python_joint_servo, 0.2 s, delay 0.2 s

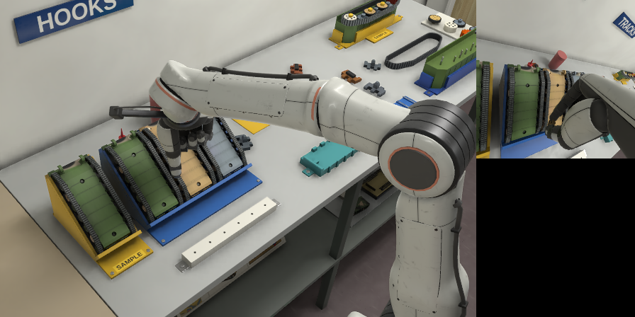R joints 2 8 101 -49 66 49, 623 -100 967, -7 6 -100, 56 -82 -9, 0, tips 21 50 177, 23 81 179, 9 62 103, -14 57 92, -30 55 83. Torso joints 395. Camera 83 585 1773, 37 -65 -67, -84 -54 6
arm.servo_j([0.039, 0.131, 1.759, -0.861, 1.151, 0.858])
arm.gripper.move(0.000)
arm.move_thumb(0.021, 0.050, 0.177)
arm.move_index(0.023, 0.081, 0.179)
arm.move_middle(0.009, 0.062, 0.103)
arm.move_ring(-0.014, 0.057, 0.092)
arm.move_little(-0.030, 0.055, 0.083)
torso.move(0.395)

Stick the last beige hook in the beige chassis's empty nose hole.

arm.servo_j([0.218, 0.254, 1.519, -0.463, 1.007, 0.110])
arm.move_thumb(0.022, 0.053, 0.176)
arm.move_index(0.023, 0.078, 0.179)
arm.move_middle(0.009, 0.062, 0.104)
